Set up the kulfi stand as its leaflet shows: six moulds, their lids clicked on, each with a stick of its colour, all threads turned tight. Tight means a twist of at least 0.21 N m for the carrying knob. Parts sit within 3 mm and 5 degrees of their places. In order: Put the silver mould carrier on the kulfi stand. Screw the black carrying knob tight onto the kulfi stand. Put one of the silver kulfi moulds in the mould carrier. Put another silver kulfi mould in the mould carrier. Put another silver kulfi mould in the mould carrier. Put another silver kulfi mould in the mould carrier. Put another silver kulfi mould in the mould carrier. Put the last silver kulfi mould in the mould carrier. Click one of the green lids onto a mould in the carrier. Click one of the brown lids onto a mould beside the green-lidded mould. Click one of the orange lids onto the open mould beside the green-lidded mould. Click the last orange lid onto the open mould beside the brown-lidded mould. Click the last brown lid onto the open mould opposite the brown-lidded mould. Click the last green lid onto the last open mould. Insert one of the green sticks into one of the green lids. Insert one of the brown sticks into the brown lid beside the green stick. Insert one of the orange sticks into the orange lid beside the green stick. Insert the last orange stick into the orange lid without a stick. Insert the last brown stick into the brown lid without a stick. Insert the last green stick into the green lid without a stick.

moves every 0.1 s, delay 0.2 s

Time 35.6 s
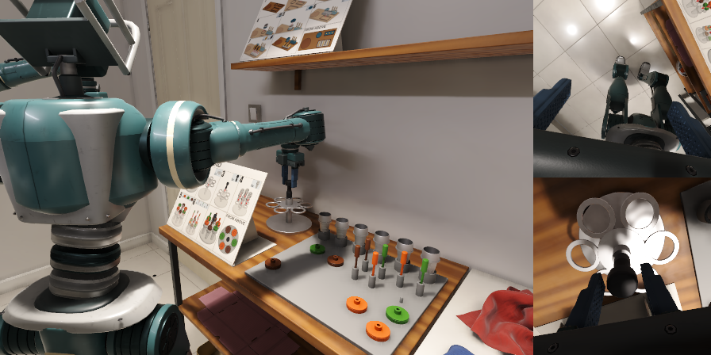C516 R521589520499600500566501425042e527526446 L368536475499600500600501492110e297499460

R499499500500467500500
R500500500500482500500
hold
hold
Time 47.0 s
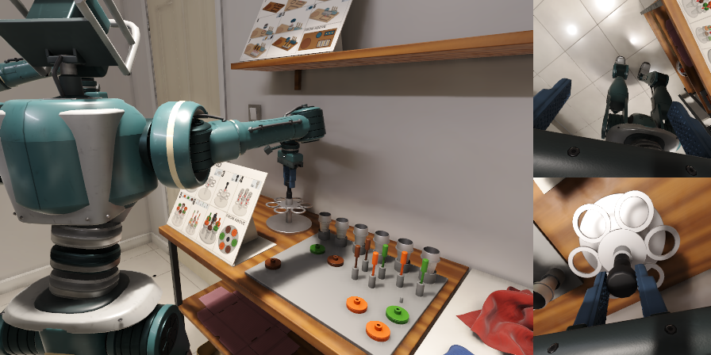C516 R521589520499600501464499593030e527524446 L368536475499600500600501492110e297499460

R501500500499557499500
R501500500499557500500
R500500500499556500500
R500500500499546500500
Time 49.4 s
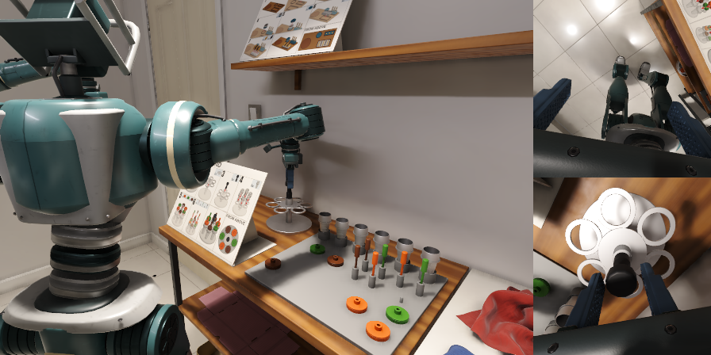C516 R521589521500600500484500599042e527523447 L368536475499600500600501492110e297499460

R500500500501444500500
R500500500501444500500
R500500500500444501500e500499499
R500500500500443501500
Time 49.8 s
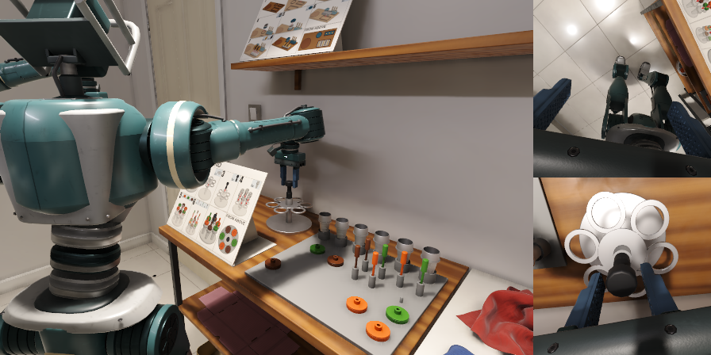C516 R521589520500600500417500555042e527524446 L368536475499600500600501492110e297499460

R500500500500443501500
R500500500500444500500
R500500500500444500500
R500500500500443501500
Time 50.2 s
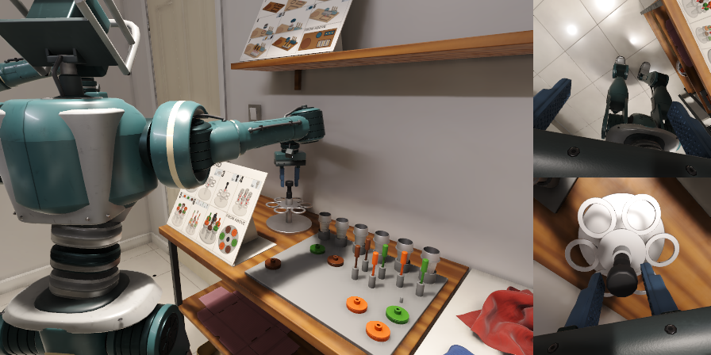C516 R521589520499600500403499477042e527525446 L368536475499600500600501492110e297499460

R500500500500443501500e500499499
R501500500500444501500
R500500500500444500500
R500500500500444500500
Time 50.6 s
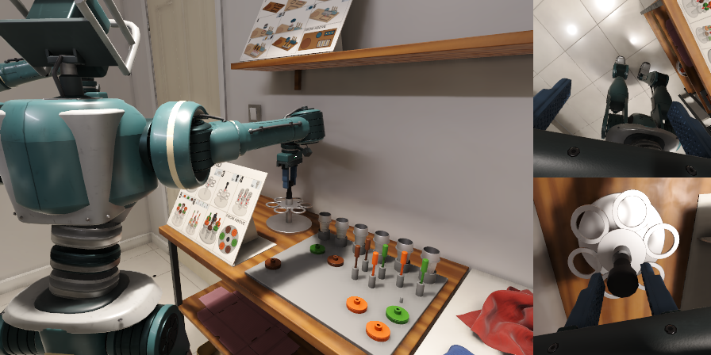C516 R521589520500600500451500413042e527525446 L368536475499600500600501492110e297499460

R500500500500443501500
R500500500500444501500
R500500500500444501500e500498499
R500500500500444501500
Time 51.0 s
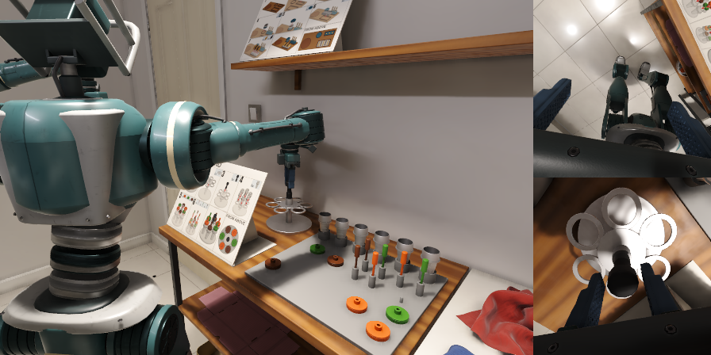C516 R521589520500600500531500405042e527526446 L368536475499600500600501492110e297499460

R500500500501443501500
R500501500500449500500
R500500500500461500500
R500500500500475500500
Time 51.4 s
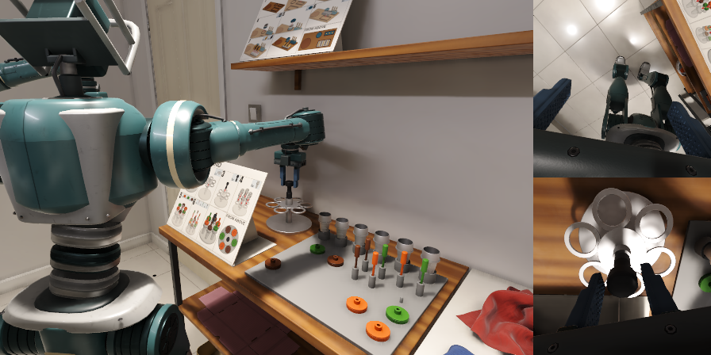C516 R521589520499600500590501457042e527526446 L368536475499600500600501492110e297499460

R500500500500489500500
R500500500500497500500
hold
R500500500500500500460
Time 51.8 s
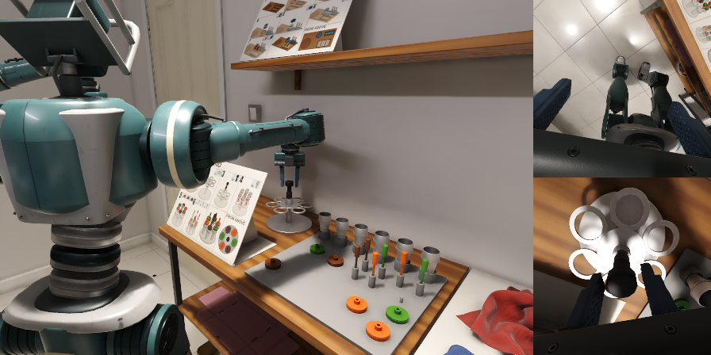C516 R521589520500600500599500486042e527527446 L368536475499600500600501492110e297499460

R500500500500500500460
R500500500500500500462
hold
hold
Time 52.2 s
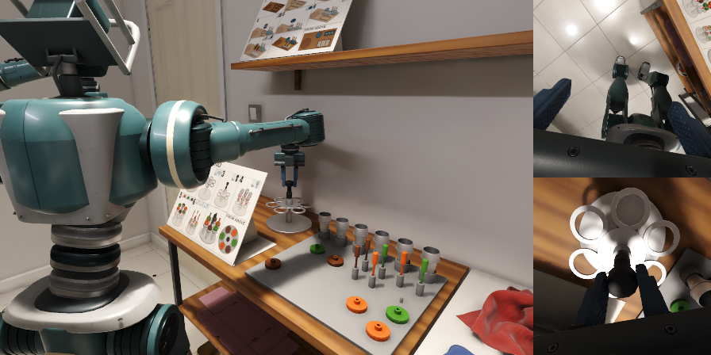C516 R521589520500600500599500487031e527527446 L368536475499600500600501492110e297499460

hold
R500500500500505500500
R500500500500513500500
R500501500500526500500
R500501500500542499500
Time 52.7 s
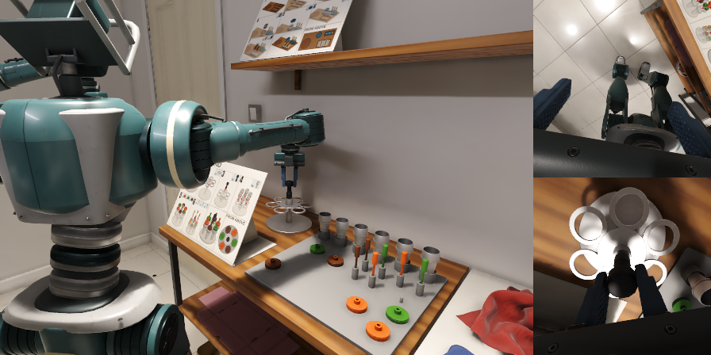C516 R521589520500600500598500482030e527527446 L368536475499600500600501492110e297499460

R500501500500553499500e500497499
R500501500500556499500
R500501500499557499500
R500501500499557499500
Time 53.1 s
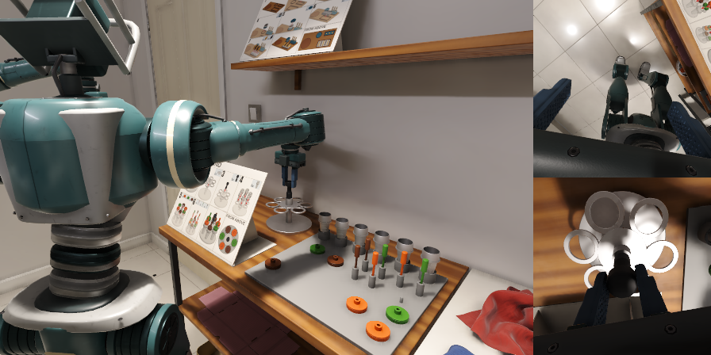C516 R521589520499600500569501427030e527526446 L368536475499600500600501492110e297499460

R500501500499557499500
R500500500499557499500e498495503
R500500500499557499500
R500500500499557499500
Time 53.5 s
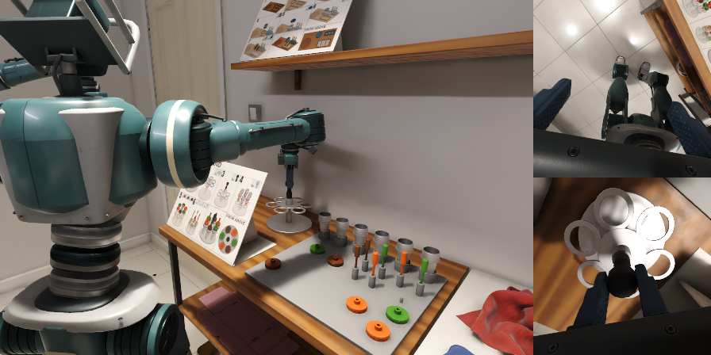C516 R521589520499600501493501400030e527526446 L368536475499600500600501492110e297499460

R500500500499557500500
R500500500499558500500
R500500500499558500500
R500500501499557500500
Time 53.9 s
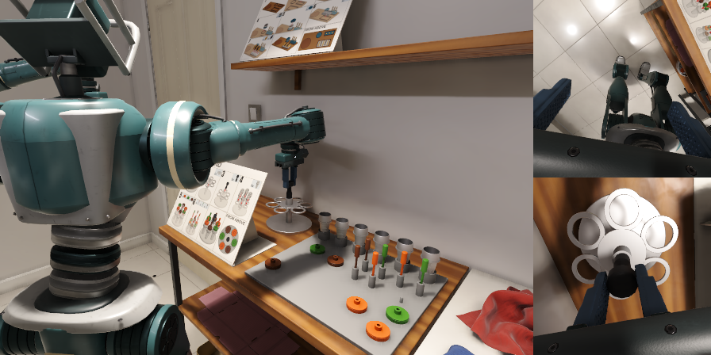C516 R521589520500600501422501438030e527525446 L368536475499600500600501492110e297499460

R500500501499557500500e498496501
R500500501500557500500
R500500501500557500500
R500500501500557499500
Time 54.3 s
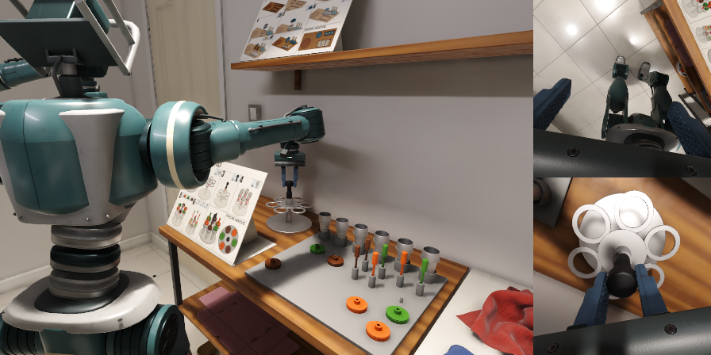C516 R521590520500600500401500517030e527525446 L368536475499600500600501492110e297499460

R500500500500557499500
R501500500500558499500
R501500500499557499500e499496500
R501500500499557499500
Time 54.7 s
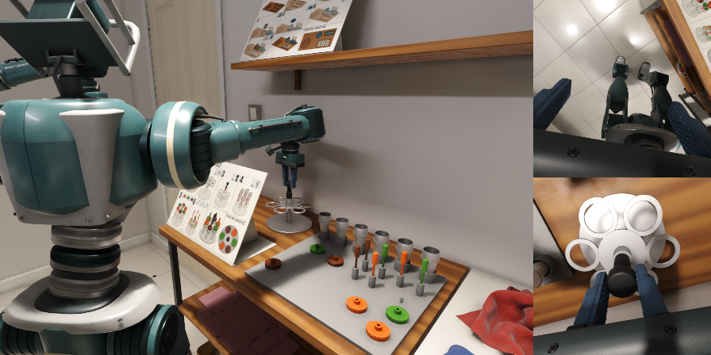C516 R521590520499600501446499584030e527524446 L368536475499600500600501492110e297499460

R501500500499557499500
R501500500499557499500
R501500500499557499500
R501500500499557499500e498496502
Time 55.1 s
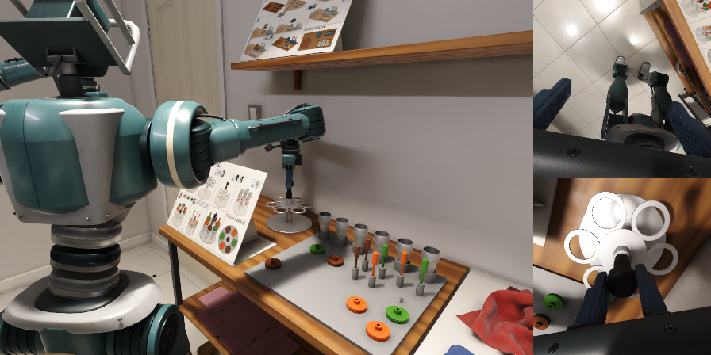C516 R521590520499600501525499597030e527523446 L368536475499600500600501492110e297499460

R501500500499551500500
R500500500499540500500
R500500500499526500500
R500500500499512500500
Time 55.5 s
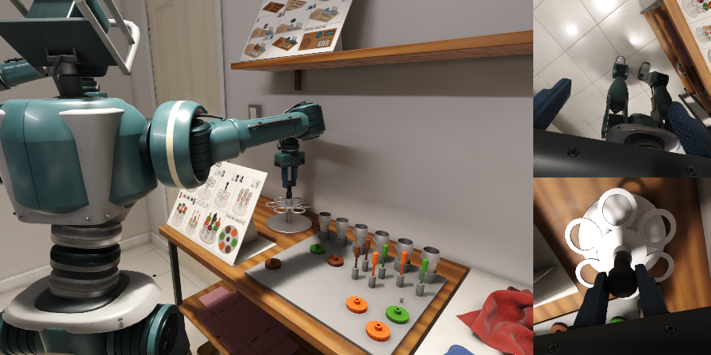C516 R521590520500600501585500552030e527522446 L368536475499600500600501492110e297499460

hold
hold
R500500500500500500512
hold
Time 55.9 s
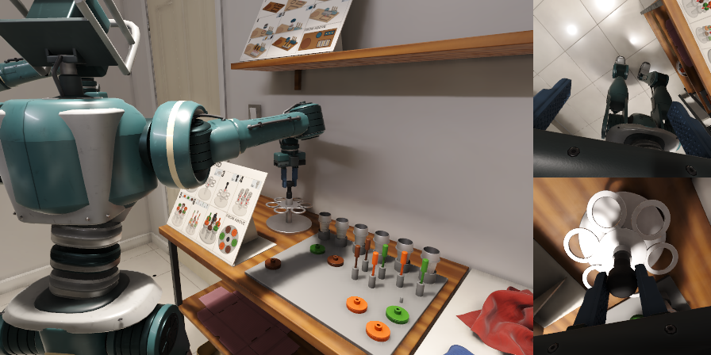C516 R521590520500600500593500537030e527522446 L368536475499600500600501492110e297499460

hold
hold
R500500500499498501500
R500500500499488501500
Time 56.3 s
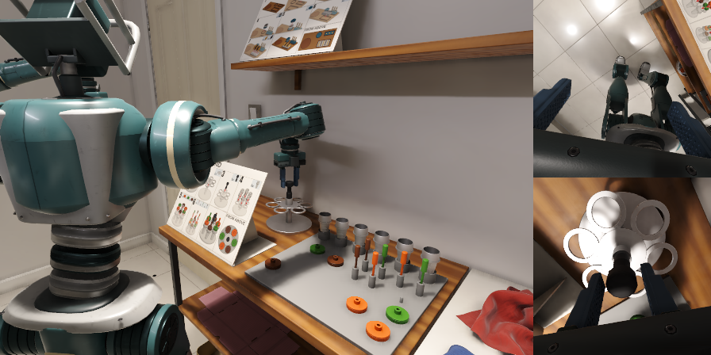C516 R521590520500600501593500537042e527522446 L368536475499600500600501492110e297499460

R500500500500476500500
R500500500501462500500
R500500500500450500500
R500500500500445500500e500499499
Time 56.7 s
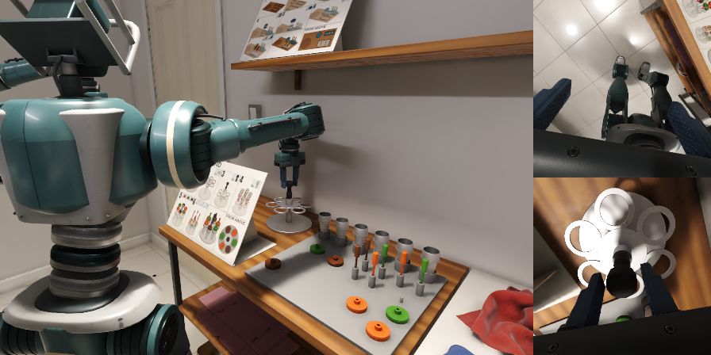C516 R521590520500600500581500558042e526523447 L368536475499600500600501492110e297499460

R500500500500444501500
R500499500500444501500
R500500500500443500500
R500500500500443500500
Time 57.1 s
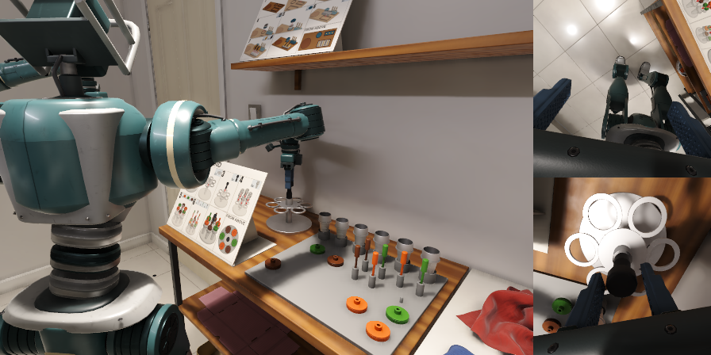C516 R521590520499600500515500599042e527523447 L368536475499600500600501492110e297499460

R500501500500443501500
R500500500500444501500
R500500500501444501500e501499498
R500500500501444501500
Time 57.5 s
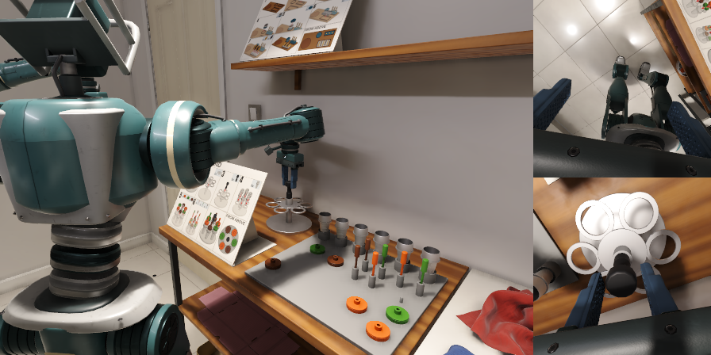C516 R521590520499600500437500578042e527524447 L368536475499600500600501492110e297499460

R500500500500443500500
R500500500500444500500
R500500500500444501500
R501500500500444501500
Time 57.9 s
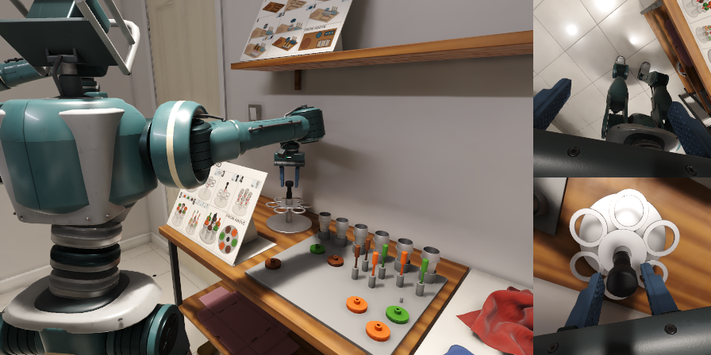C516 R521590520500600500400500507042e527525446 L368536475499600500600501492110e297499460

R501500500500444500500e500500499
R500500500501443500500
R499500500500443501500
R500500500500444501500
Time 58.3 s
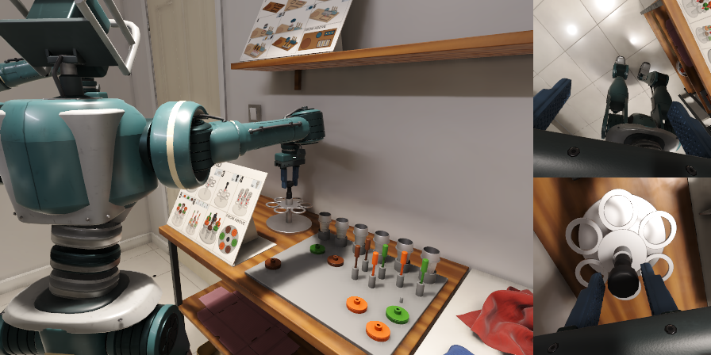C516 R521590520500600500426500432042e527525446 L368536475499600500600501492110e297499460

R500500500500444501500e500499499
R500500500500443500500
R500500500500443500500
R500500500500444501500
